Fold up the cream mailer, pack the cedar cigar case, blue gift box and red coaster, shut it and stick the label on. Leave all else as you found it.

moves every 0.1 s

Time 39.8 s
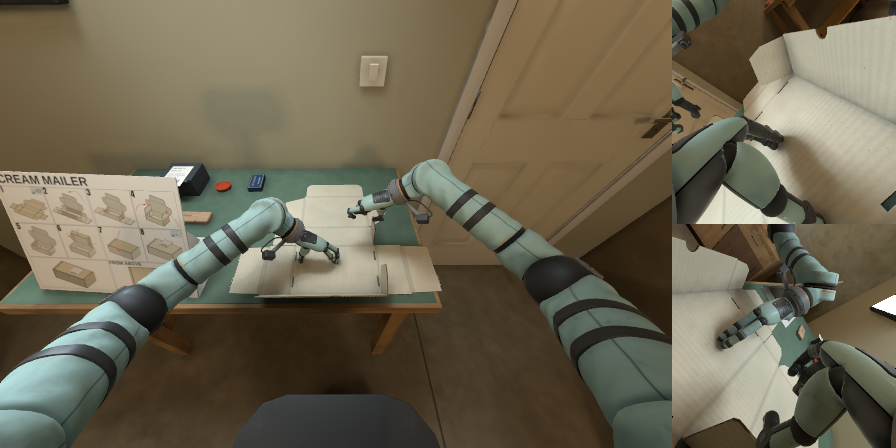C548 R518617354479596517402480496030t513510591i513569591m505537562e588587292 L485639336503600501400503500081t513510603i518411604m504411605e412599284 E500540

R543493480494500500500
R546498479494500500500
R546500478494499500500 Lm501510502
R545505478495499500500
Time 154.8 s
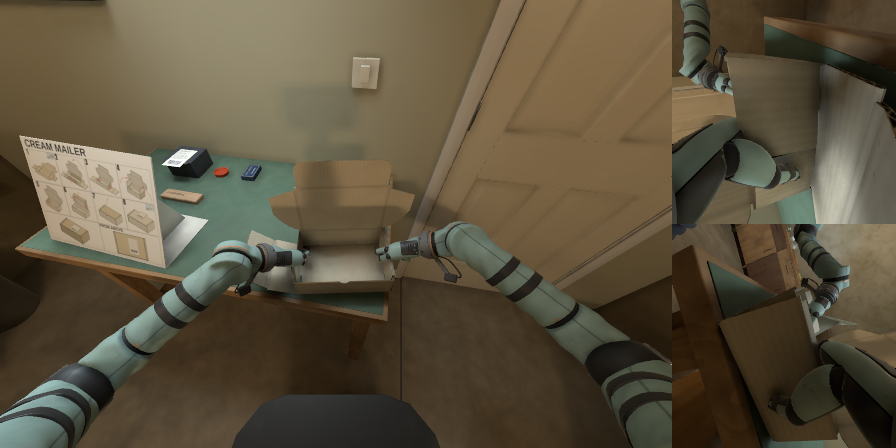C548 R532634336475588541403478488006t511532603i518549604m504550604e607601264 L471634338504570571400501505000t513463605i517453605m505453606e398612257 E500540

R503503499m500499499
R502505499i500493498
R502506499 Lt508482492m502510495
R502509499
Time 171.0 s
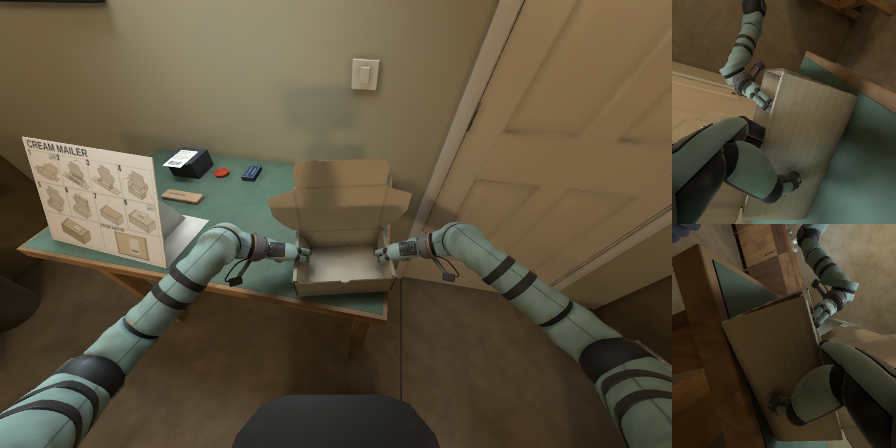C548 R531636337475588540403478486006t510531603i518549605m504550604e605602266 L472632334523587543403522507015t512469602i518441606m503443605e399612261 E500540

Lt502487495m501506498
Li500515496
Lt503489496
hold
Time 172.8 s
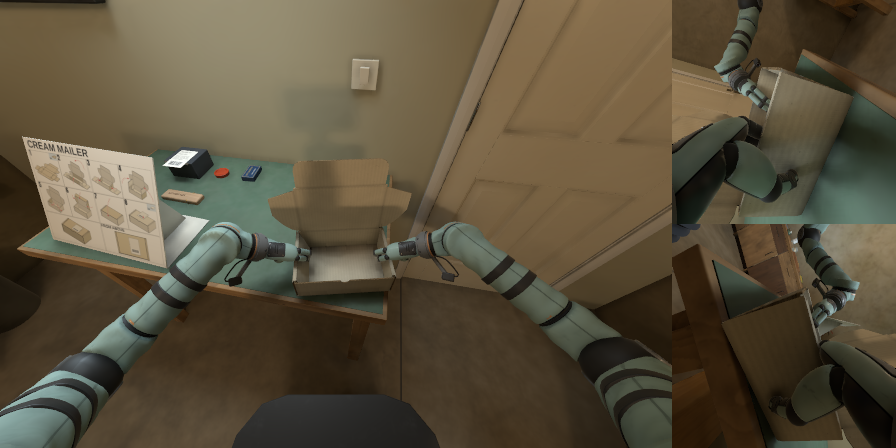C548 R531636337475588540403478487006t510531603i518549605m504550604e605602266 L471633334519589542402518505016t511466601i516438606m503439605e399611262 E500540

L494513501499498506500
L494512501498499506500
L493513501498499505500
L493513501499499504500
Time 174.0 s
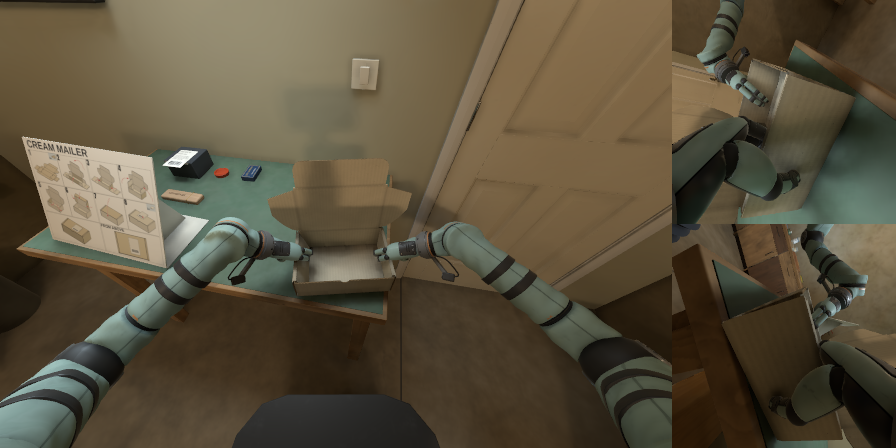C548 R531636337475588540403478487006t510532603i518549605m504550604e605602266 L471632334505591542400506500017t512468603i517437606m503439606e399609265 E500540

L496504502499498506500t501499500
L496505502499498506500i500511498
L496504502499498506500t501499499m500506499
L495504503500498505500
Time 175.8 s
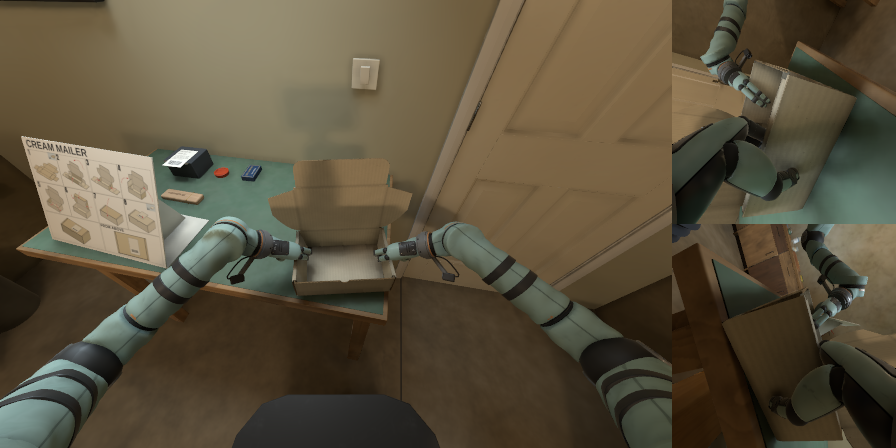C548 R531636337475588540403479487006t510532603i518549605m504550604e606602266 L471632334509590542400509502011t513465602i516441605m504442605e398608265 E500540

L496500501500503494500
L497500500500503494500
L497499500500502494500
L498499500500502494500t502481490i500519493m500510496
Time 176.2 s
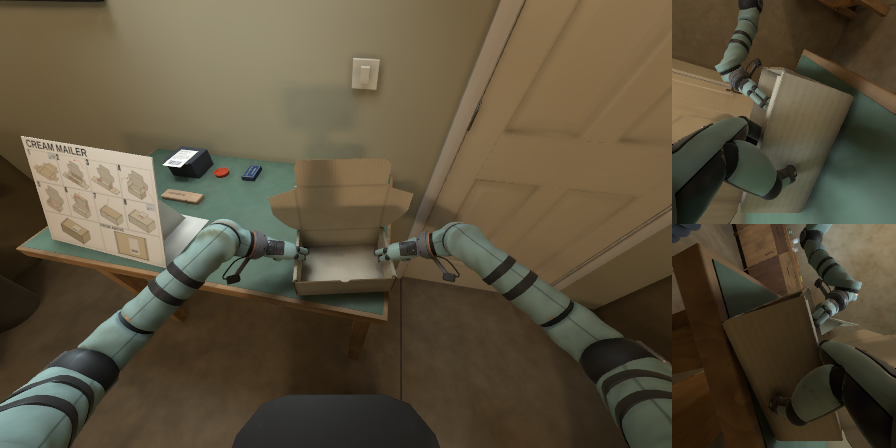C548 R532636336475588540403478486006t510532603i518549605m504550604e606602265 L471631334520589542402519506004t513462600i516446604m504446604e398609262 E500540

L498499500500502495500
hold
hold
L499501501t502485493i501516495m500508498
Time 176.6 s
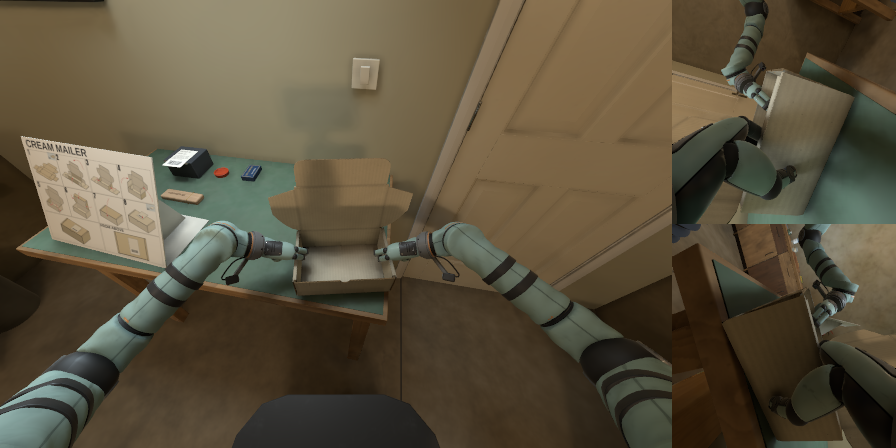C548 R531636336475588540403478486006t510532603i518549605m504550604e606602265 L471632334524588541403522508004t512462601i515447604m504446604e398610261 E500540

L500504501t502489495i502513496m500506498
L500505500t501491497i502511497m500505498
L501507500501501500500t501493497i501509497m500504498
L501507500t501494498i500508498
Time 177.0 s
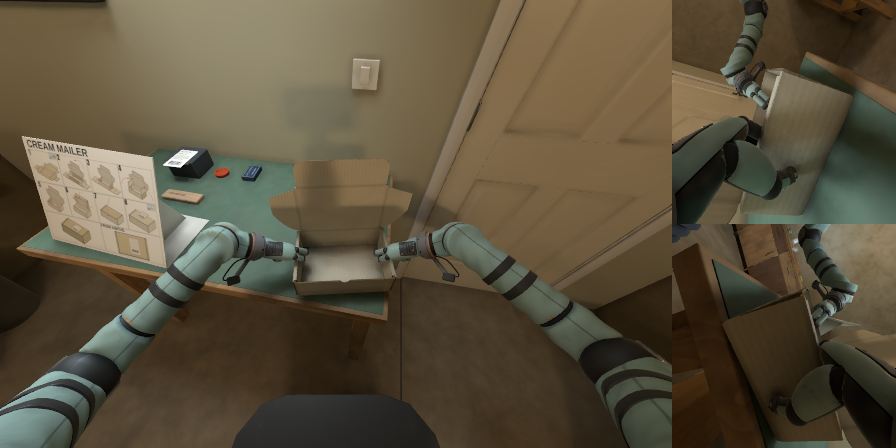C548 R532636337475588540403478487006t510531603i518549605m504550604e606602266 L471633334524588542403523508004t512463601i518447605m503447605e399611261 E500540

Lt501495499i500507498m500503499
Lt501496499i500506498
Lm500502499
L500506500t501496499i500505499
L500508500500500500500
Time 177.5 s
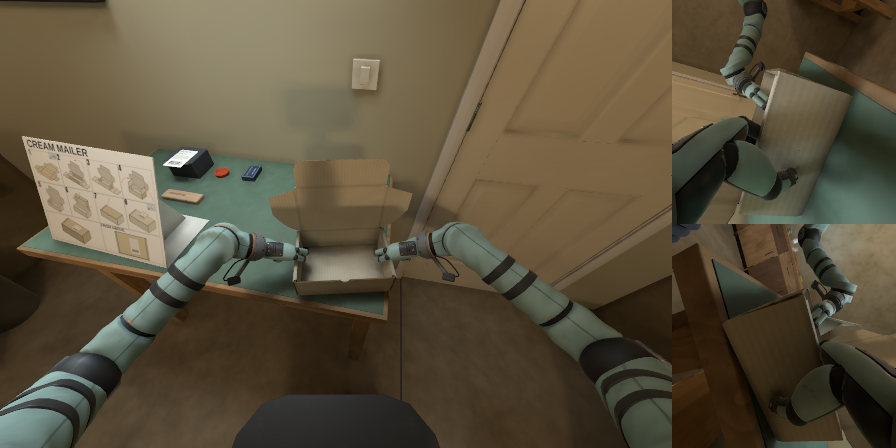C548 R532636337475588540403478487006t510531603i518549605m504550604e606602266 L471633334524588542403523508006t511465602i518447605m503447604e399611262 E500540

L500510500t502495499
L500510500t502494498m500501500
L499511500t503495498i500507498m500502499
L499511501
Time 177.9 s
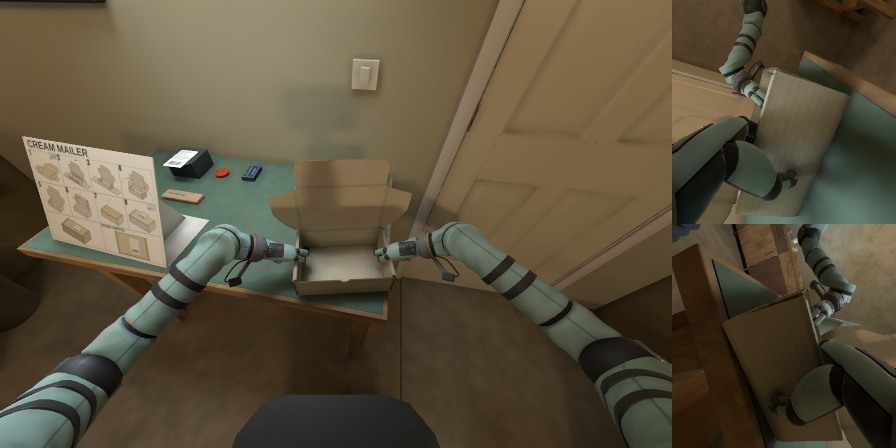C548 R531636337475588540403478487006t510532603i518549605m504550604e605602266 L471634334524588541403523507006t511466602i518448604m503447604e399611261 E500540

L499511501
L499511500
L499512500
hold
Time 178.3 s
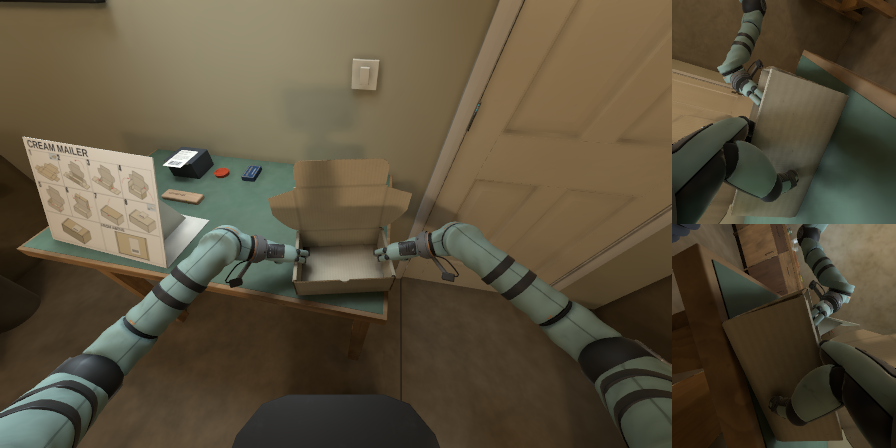C548 R531636337475588540403478487006t510532603i518549605m504550604e605602266 L471635334523588541403523507006t511467602i518448604m503448603e399611261 E500540

L498511501
L498511501
hold
R501507500
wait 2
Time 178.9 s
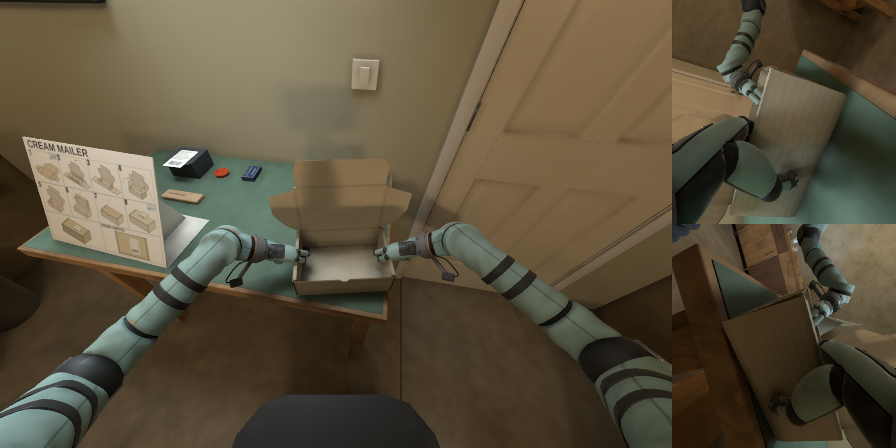C548 R531636337475588540403478487006t510532603i518549605m504550604e605602266 L471635335523588541403522506006t511467602i518448604m503448603e399611261 E500540

L498512501t503495499i499504499m500501500
hold
L498513501502502500500i500504499
L498512501502502501500t503495499
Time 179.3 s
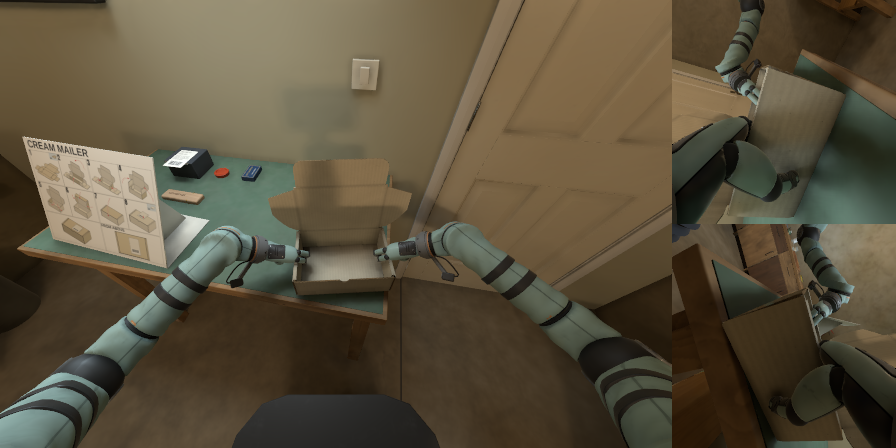C548 R531636337475588540403478487006t510532603i518549605m504550604e605602266 L471636335523588541403522507007t511467602i517448604m503448604e399612261 E500540

L498512501
L498512501
L497512501502502500500
L497513501
Lt502495499
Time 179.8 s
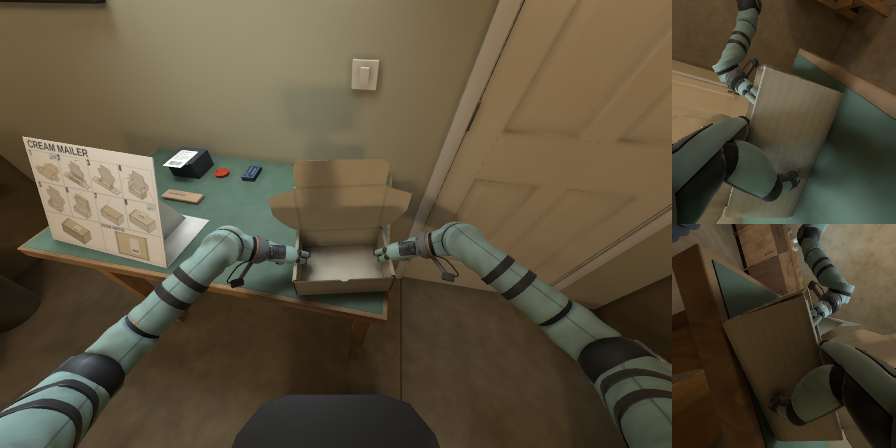C548 R531636337475588540403478487006t510532603i518549605m504550604e605602266 L471636335521588541402520507007t511468603i518449604m503449604e399612262 E500540

hold
hold
R501508501
L499500502500500500500
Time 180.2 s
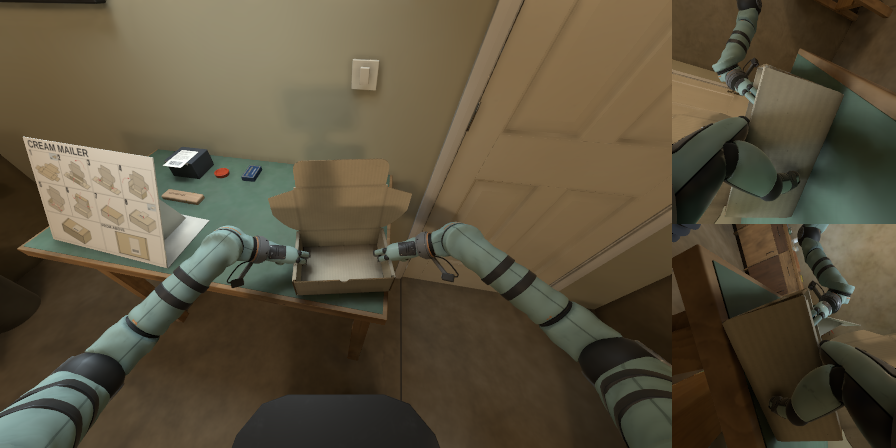C548 R531636337475588540403479487006t510532603i518549605m504550604e605602266 L471636335521589541402520506007t511468603i518449604m503448604e399611262 E500540

hold
hold
hold
L500499500500500500500
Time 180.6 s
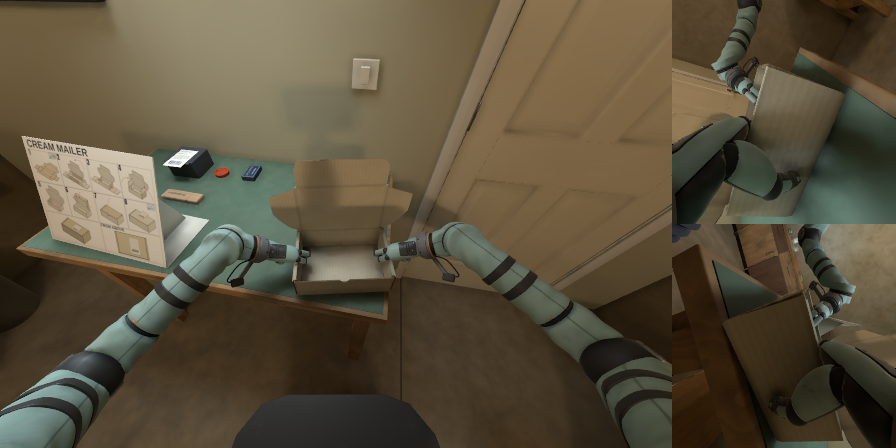C548 R531636337475588540403479487006t510531603i518549605m504550604e606602266 L472636334520589541402520506007t512468603i518449604m503448604e399611262 E500540

hold
hold
hold
L501499500500500500500
hold
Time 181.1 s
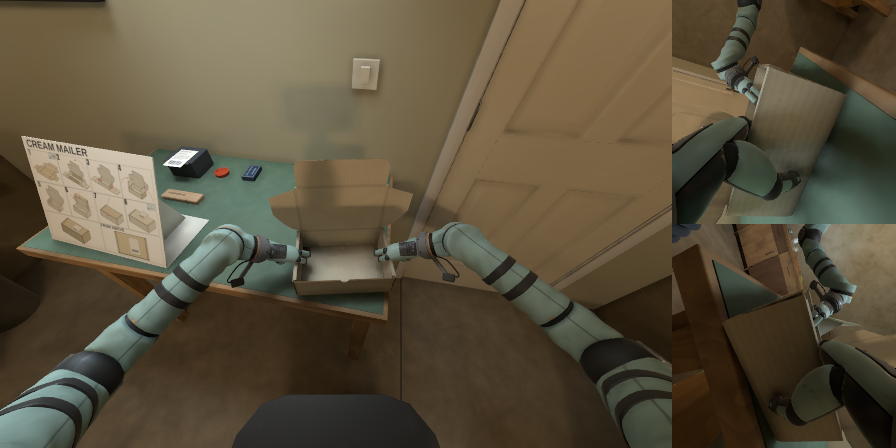C548 R532636336475588540403479487006t510531603i518549605m504550604e606602266 L472636334520589541402519505007t512468603i518449604m503448604e400611262 E500540

Lt501494498m501501500
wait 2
Rt502504499i500497499m500499500 Lt500496499i500502500m500501500
Rt500501500i500499500m500499500 Lt500499500i500501500m499500500
Rt500499500i500501500m500501500 Lt500501500i500499500m499499500
Rt500498500i500502500m500502500 Lt500502500i500498500m500498500
Rt500498500i500502500m500503500 Lt500502500i500497500m500497500
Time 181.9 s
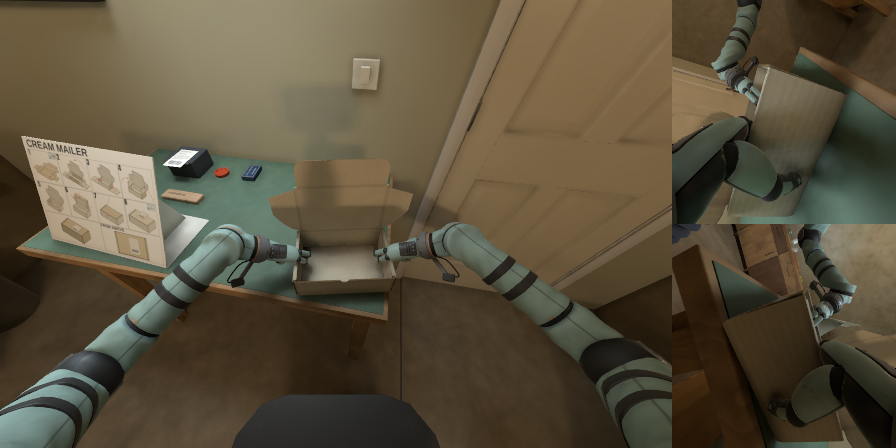C548 R532636336475588539403478486010t510529603i518551605m504552605e606602265 L472636334520589541402519505011t512470603i518447605m503447604e400611262 E500540

Rt500498500i500503500m500504500 Lt500503500i500497500m500496500
Rt501491501i500510500m500508500 Lt500510500i500490500m500491500
Rt502485501i500517500m500513501 Lt501515501i500484500m500488501
Rt502486501i500518499 Lt501514501i500483500m500491501
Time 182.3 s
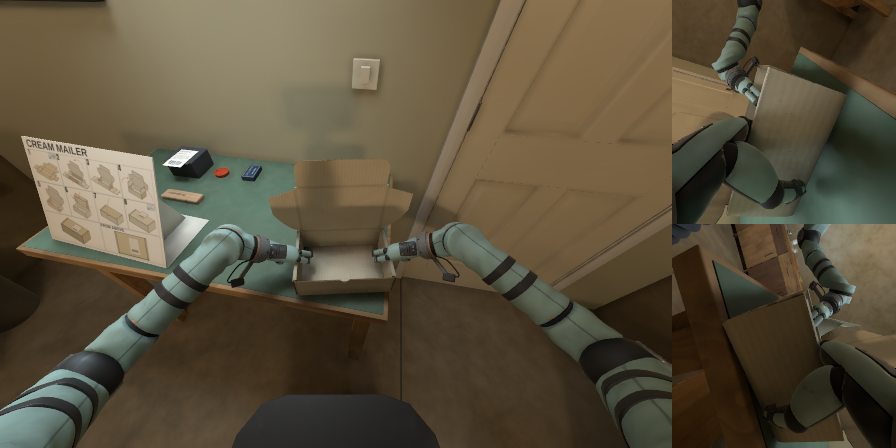C548 R532636336474588539403478486026t510521604i518560605m504560605e606602265 L472636334520589541402519505028t512479604i518438605m503439604e400611262 E500540

Rt502491501i499514499 Li500491501m500495501
Li500500501
Rt501498500m500501500 Li500505500
Ri501500500 Lt500501500
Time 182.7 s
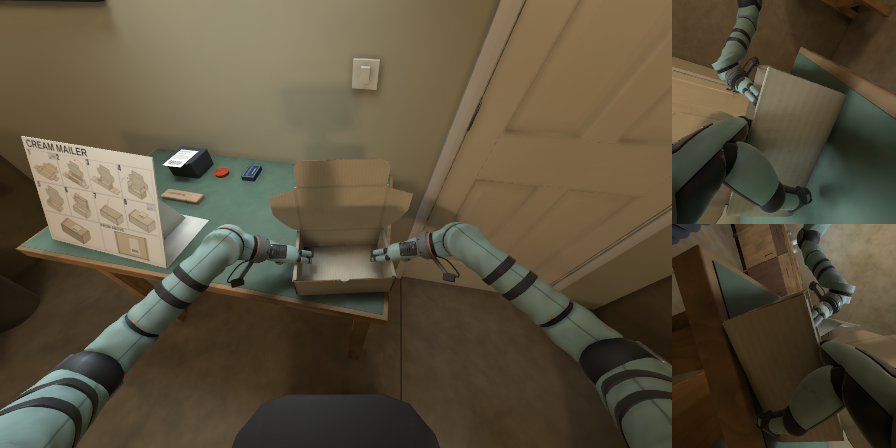C548 R532636336474588539403478486045t512512605i517574604m504566605e606602265 L472636334520589541402520505042t512487604i518432605m503434605e399611262 E500540

Ri500498501
Ri500496501 L500499500
Ri500495501
Ri500495500 L500503500501501500500
L499510500502502499500
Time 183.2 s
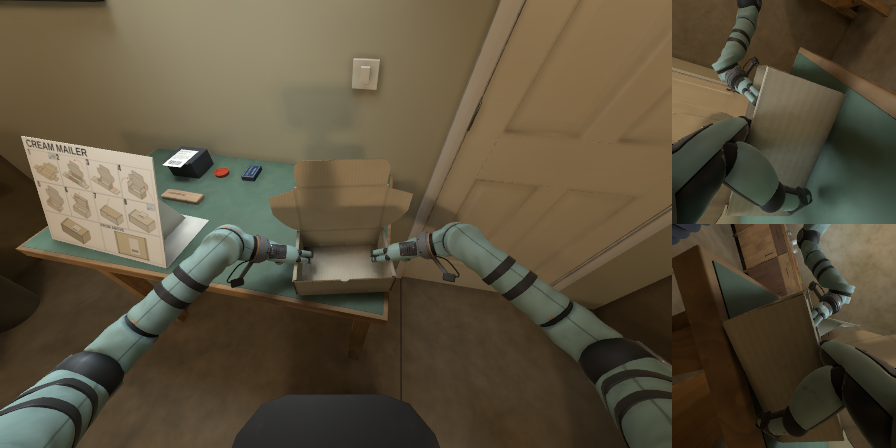C548 R532636336474588539403478486043t513512604i517569605m504566605e606602265 L472636334520589541402520506042t512488605i518433605m503434605e400611261 E500540

R501505500501500499500i500497500 L498509499502501499500
R500501499501500498500i501498500 L499504498501500502500
R499496498501501496500 L500498497501499503500
R497489496501501495500 L502490494501497504500
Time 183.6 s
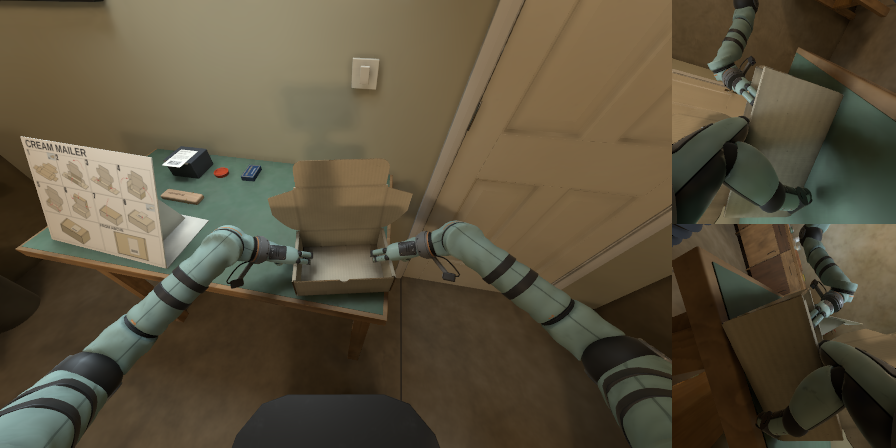C548 R531636336477589539403480487042t512512604i518566605m504566605e606601266 L471636334519589541402519506042t512488605i518433605m503434605e399611261 E500540

R497480493500501495500 L503480491499497505500i499500501
R499471489497501494500 L503471488496497505500
R503467486493502494500i499501500 L499467485493498505500
R508466485491502495500 L493465484491498504500
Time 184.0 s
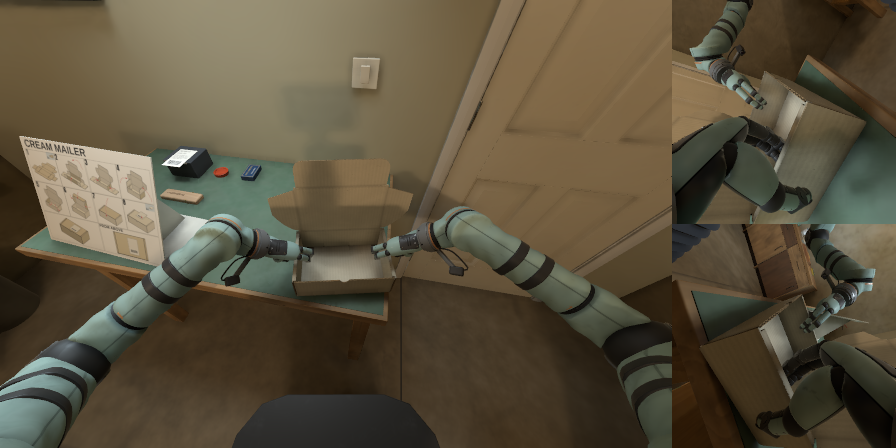C548 R532625331487593535401490491042t513512604i518566605m504566605e611592269 L472625328510593536401510500042t512488605i517433606m503434605e394604265 E500540

R514468486490501497500 L486468485490499503500i501500499e484475511
R521474488490500499500 L480474486490500501500
R520482491492499500500 L481482488492501499500
R510491495 L490492493
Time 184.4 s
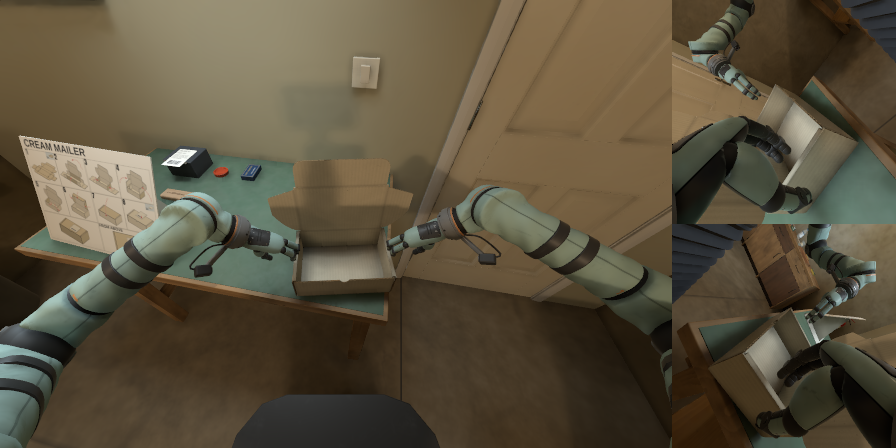C548 R539614325490597522401491492042t513512604i517567605m504566605e617580269 L465614322508597524400508498042t512488605i518433605m503434605e387594267 E500540

L497498498
L499499500499500500500
hold
hold
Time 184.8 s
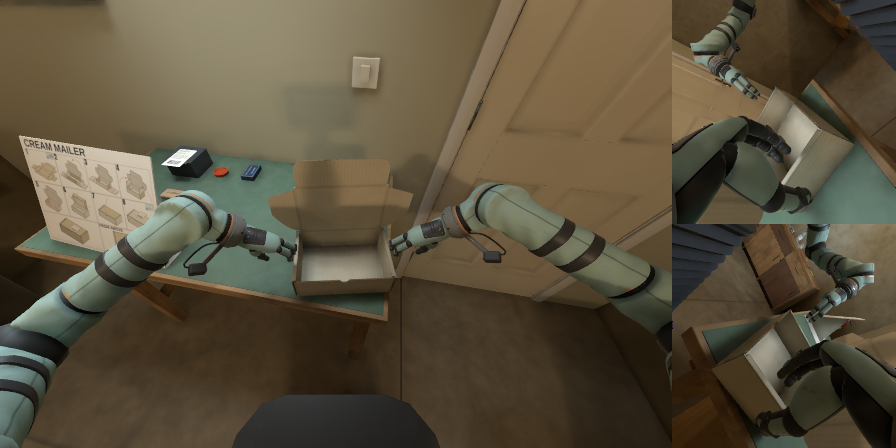C548 R540613325490597521401491492042t513512604i517567605m504566605e617580268 L464613321508597522400509498042t512488605i518433605m503434605e386593266 E500540

hold
hold
L500499498
hold
hold
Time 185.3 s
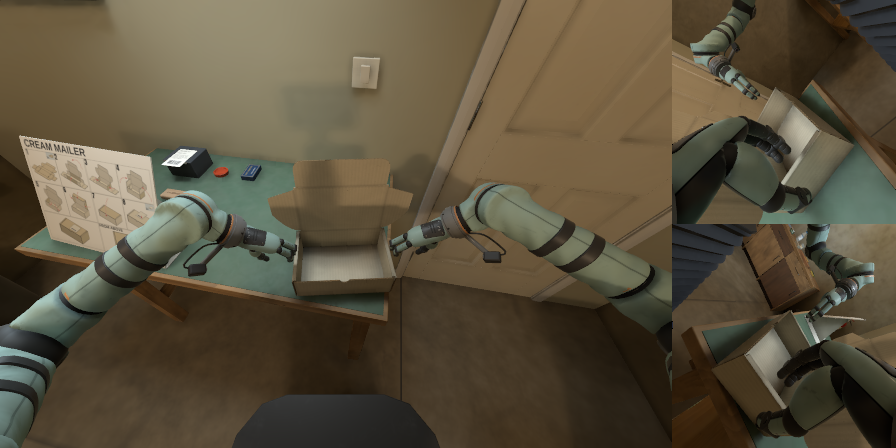C548 R540613325490597521401491492042t513512604i517567605m504566605e617580269 L464613321508597522400509498042t512488605i518433605m503434605e386593266 E500540

R510495494501501502500t500498500i500502500m500503500
R522491488503502504500t500492500i500508500m500508500
R537487481505504506500t500487500i500513500m500513500
R549483476507506508500t500487500i500512500m500512500
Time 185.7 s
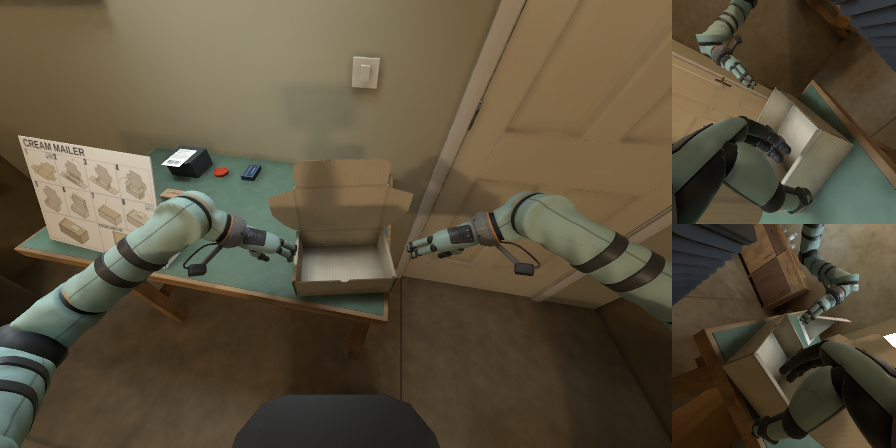C548 R552609320484595528401484496061t512503605i517577605m504576606e625577257 L464613321508597522400509499042t512488604i518433605m503434605e386593266 E500540

R555481473508506509500e524483434
R555482472508505508500e515488435
R554485471505505503500e508490440
R553488468502504499500
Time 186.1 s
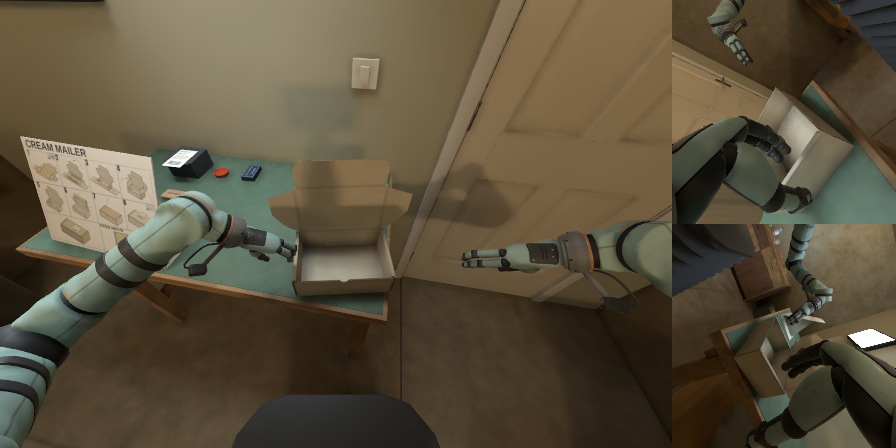C548 R576602308479590539403476502072t512497604i517581605m504581606e632571228 L464614321508597522400509499042t512488605i518433605m503434605e386594267 E500540

R551492466499502494500
R551495464496501491500
R551496463495501490500
R550496463495502489500
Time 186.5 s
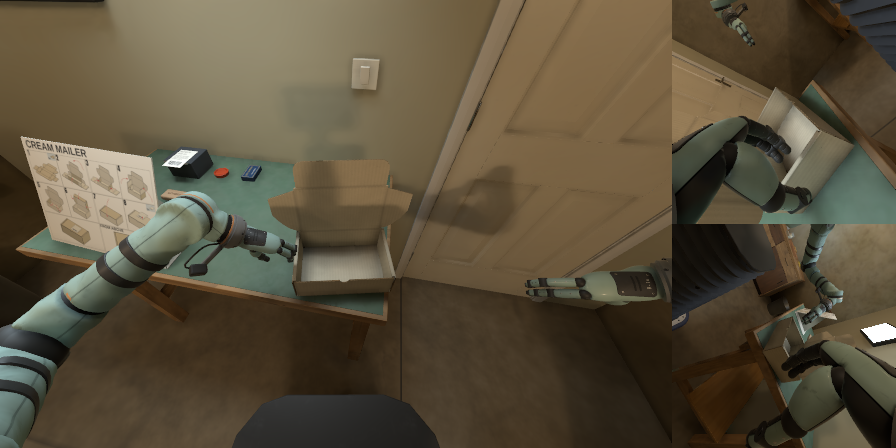C548 R600600293491593536401488505072t512497604i517581605m504581606e631568209 L464614322508597522400509499042t512488605i518433605m503434605e386594267 E500540

R550495463495502489500
R551495463494501490500
R550496463494501490500
R547496465495502490500
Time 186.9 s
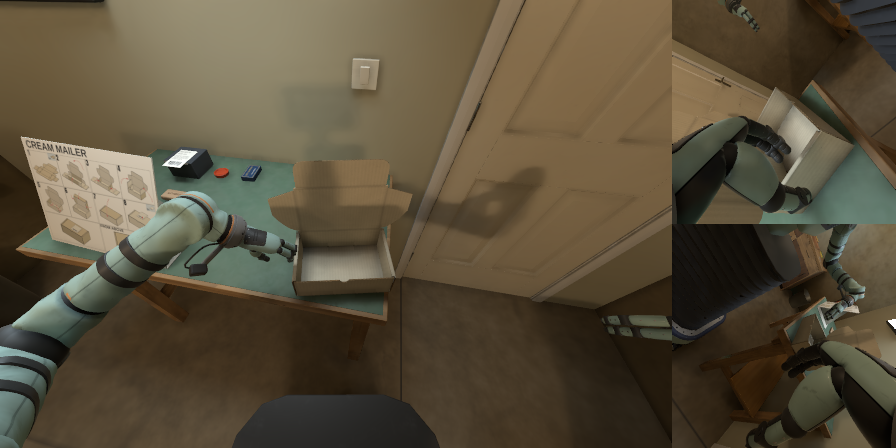C548 R620598279503595530400501507072t512497604i517581605m504581606e628564196 L464614322508597522400509499042t512488605i518433605m503434605e386594267 E500540

R537497472496502492500
R525497481497501494500
R512498490
R503499496
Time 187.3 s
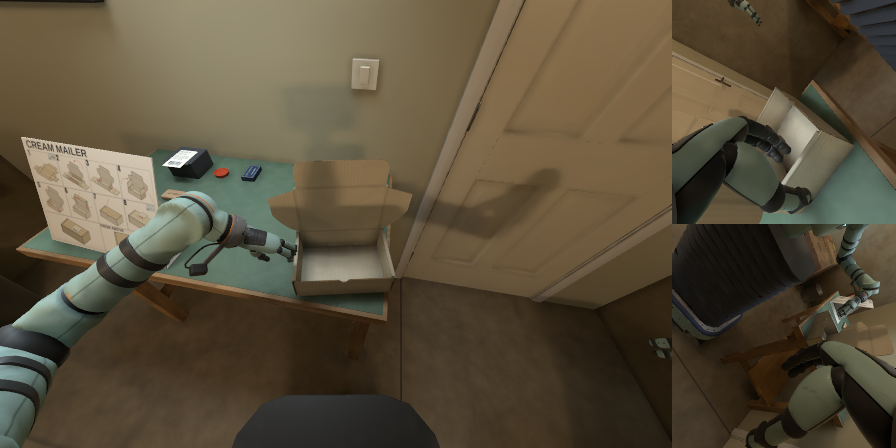C548 R632598270512596527401510509072t512497604i517581605m504581606e627561192 L464614322508597522400509498042t512488604i518433605m503434605e386594267 E500540

hold
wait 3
R499498499
R498498499
hold
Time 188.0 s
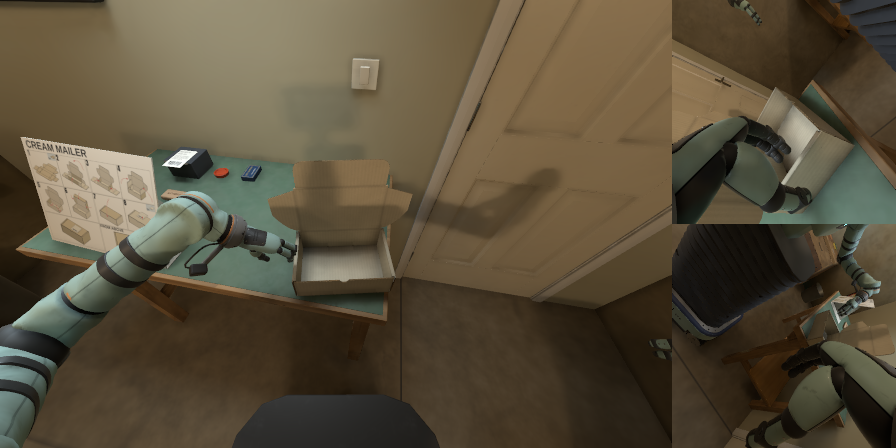C548 R632598270512596526401510509072t512497604i517581605m504581606e627561192 L464614322508597522400509498042t512488605i518433605m503434605e386594267 E500540

hold
hold
B500502501
B501506502
B503512504
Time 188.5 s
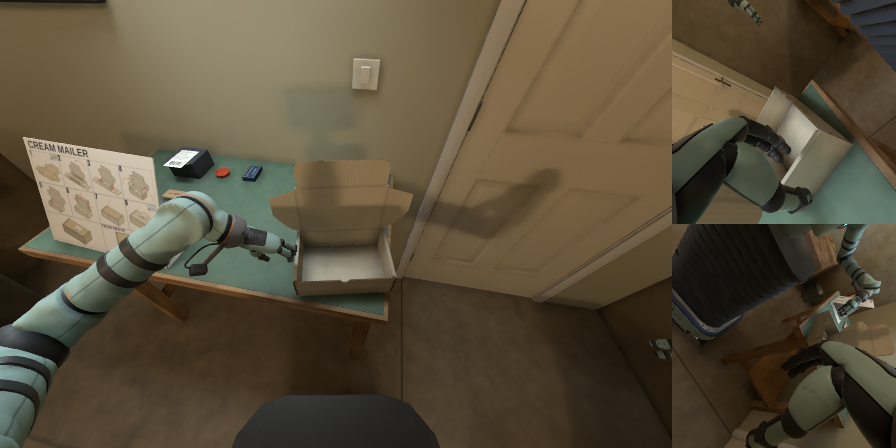C548 R631598270512596526401510509072t512497604i517581605m504581606e626561192 L463614322508597522400508499042t512488605i518433605m503434605e385594267 E500540

R497497500 B505519506
R496497501499500499500 B506526508
B507532510
B508537512
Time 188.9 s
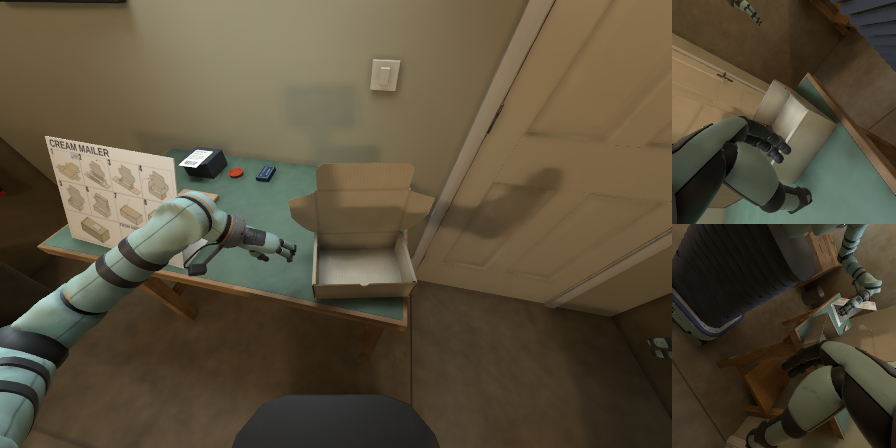C548 R631598270513596525401511509072t512497604i517581605m504581606e626561192 L463614322508597522400508498042t512488605i518433605m503434605e385594267 E500540

B509543513
B510548515
B512553517
R498497499 B513557518
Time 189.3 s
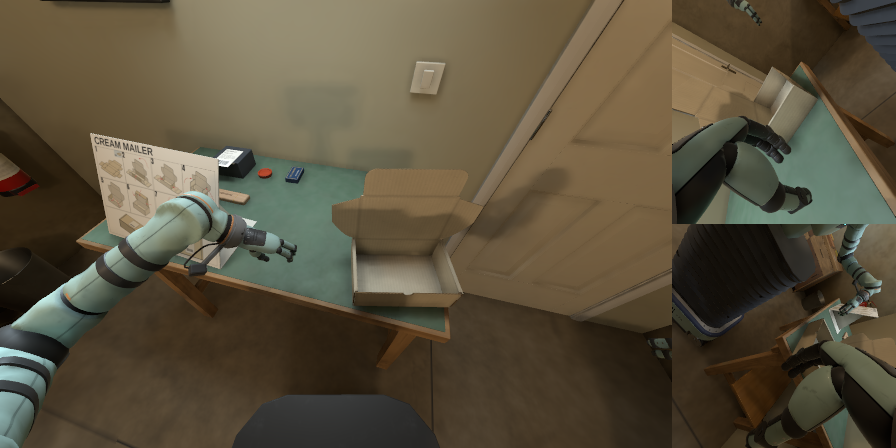C548 R631598270512596525401511509072t512497604i517581605m504581606e626561193 L463614322508597522400508498042t512488605i518433605m503434605e385594267 E500540

B513561519
B513564520
B514566520
B514567521
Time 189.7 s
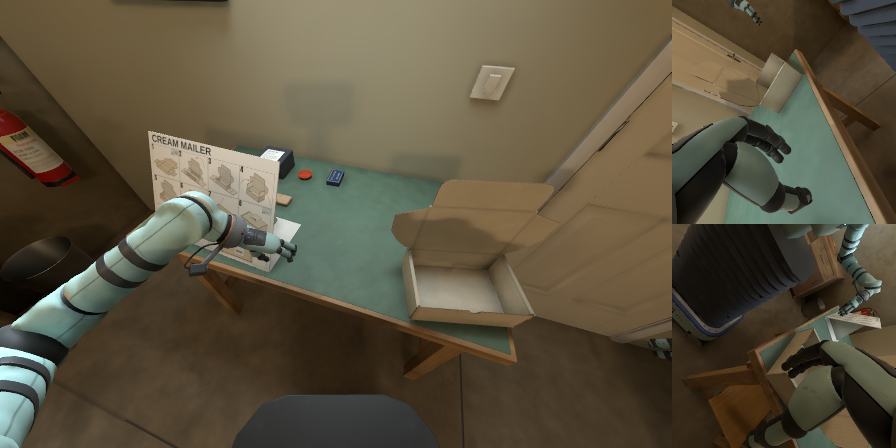C548 R631598270513596525401511509072t512497604i517581605m504581606e627561192 L464614322508597522400509498042t512488605i518433605m503434605e386594267 E500540

B514568522
B514569522
B515570522
B515569521
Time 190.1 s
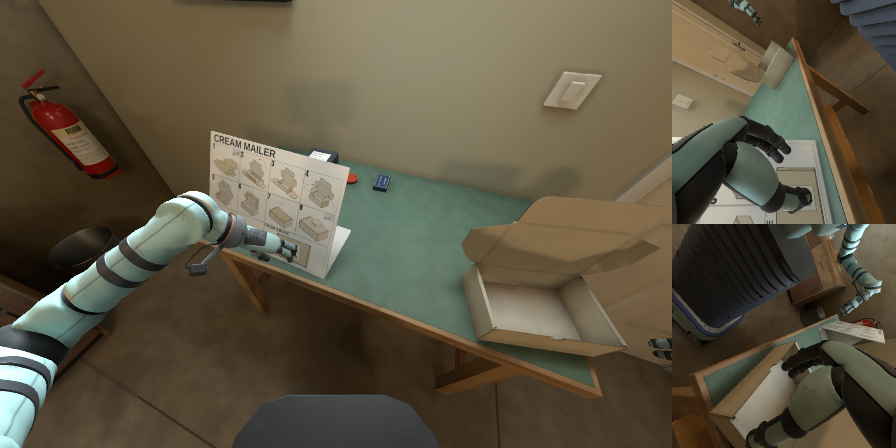C548 R632598270513596525401511509072t512497604i517581605m504581606e626561192 L464614322508597522400508498042t512488604i518433605m503434605e386594267 E500540

B514567521
B513565521
B513562520
B513558518
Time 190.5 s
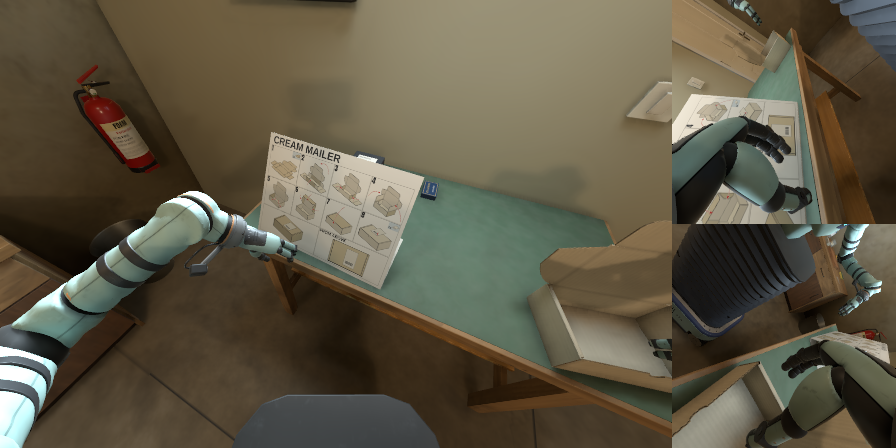C548 R632597270513596525401511509072t512497604i517581605m504581606e627561192 L464614321508597522400509499042t512488605i518433605m503434605e387594267 E500540

B512555517
B511551516
B510546514
B508541513
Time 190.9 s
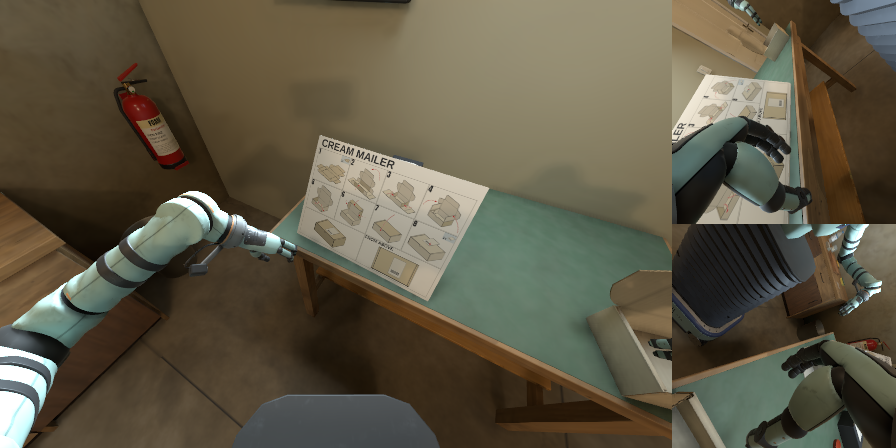C548 R632597270513596525401511509072t512497604i517581605m504581606e628561192 L464614321508597522400509499042t512488605i518433605m503434605e387594267 E500540

B507535511
B507529509
L502498499 B505523507
B503516505
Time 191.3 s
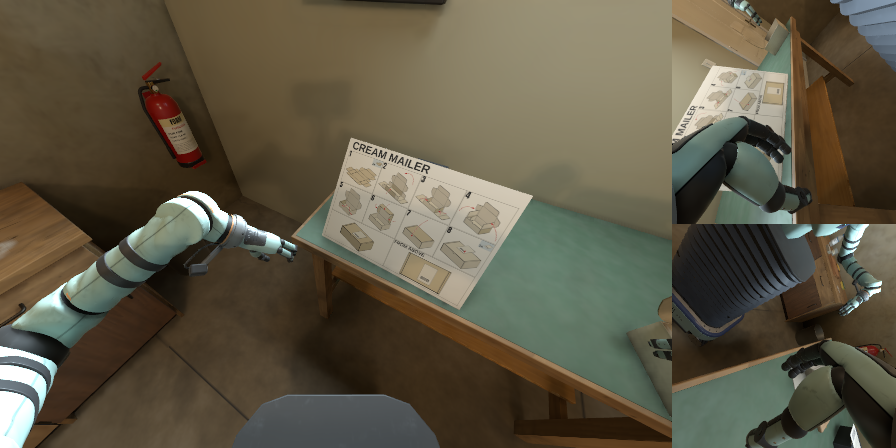C548 R632597270513596525401511509072t512497604i517581605m504581606e627561192 L464614322508597522400509499042t512488605i518433605m503434605e386594267 E500540

B502510503
B502503503
B509493512
B520484527
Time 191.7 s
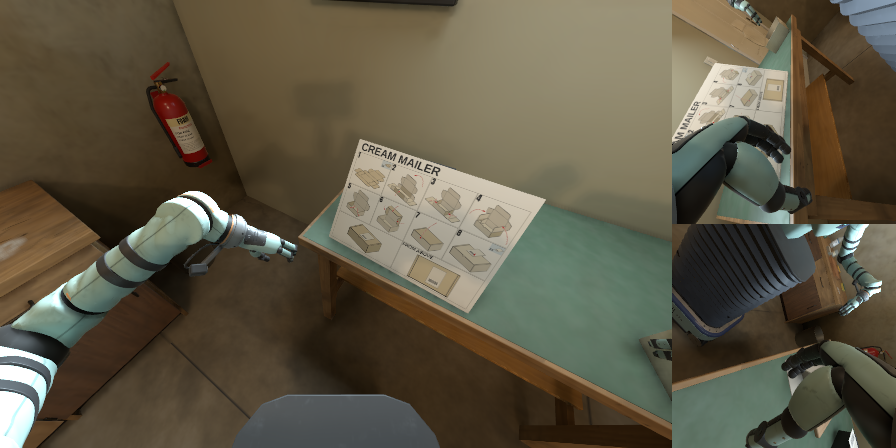C548 R632597271513596526401511509072t512497604i517581605m504581606e628561194 L464614322508597523400509499042t512488605i518433605m503434605e388594269 E500540

B526479537
B525480535
B517487522
hold
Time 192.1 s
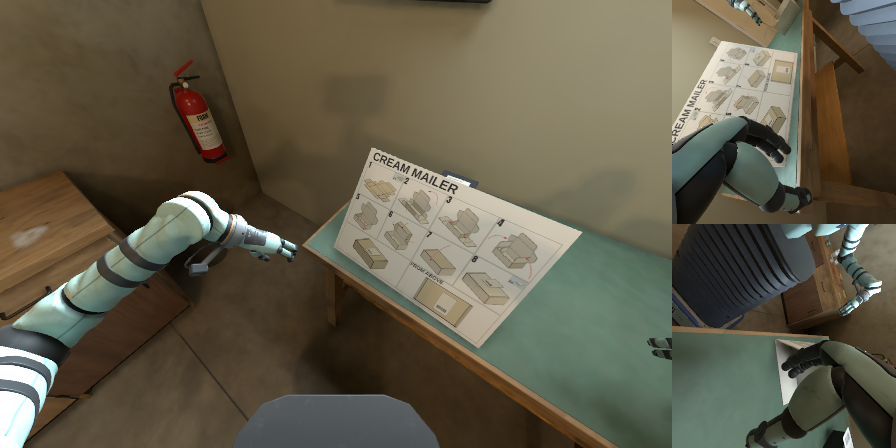C549 R631599269512596524401510509072t512497604i517581605m504581606e624560189 L463614321507597521400508498042t512488605i518433605m503434605e384593264 E500540

hold
hold
hold
hold
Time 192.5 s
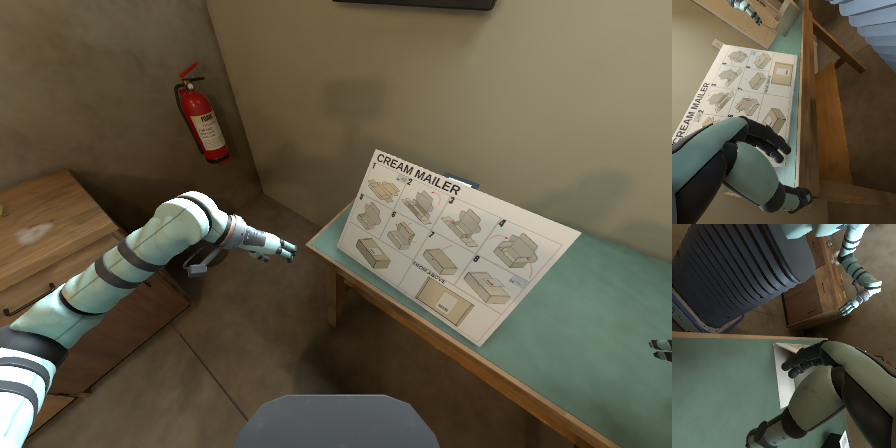C548 R632597270513596526401511509072t512497604i517581605m504581606e628561194 L464614322508597523400509499042t512488604i518433605m503434605e387594269 E500540

hold
hold
hold
hold
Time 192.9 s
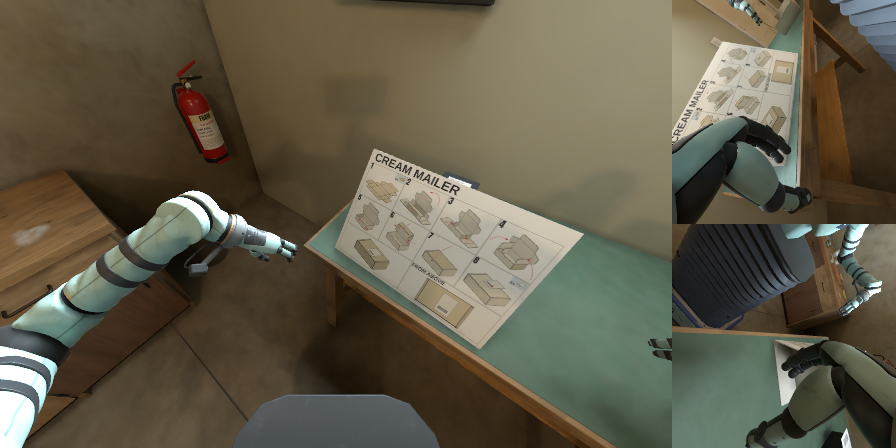C548 R632598270513596525401511509072t512497604i517581605m504581606e626561192 L464614321508597522400508499042t512488604i518433605m503434605e386594267 E500540

hold
E493500
E473498
E443496
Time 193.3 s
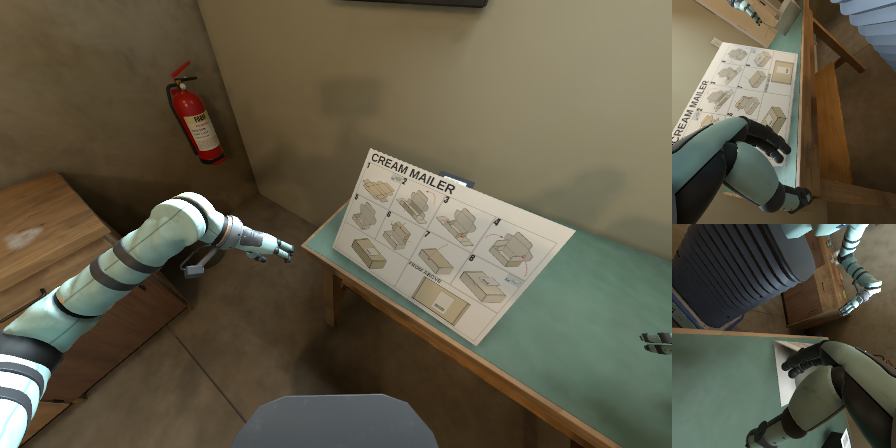C548 R631598272512596526401511507072t512497604i517581605m504581606e627561194 L462614321508597522400509497042t512488604i518433605m503434605e385594265 E499540

E411494
E383493
E363491
E353491
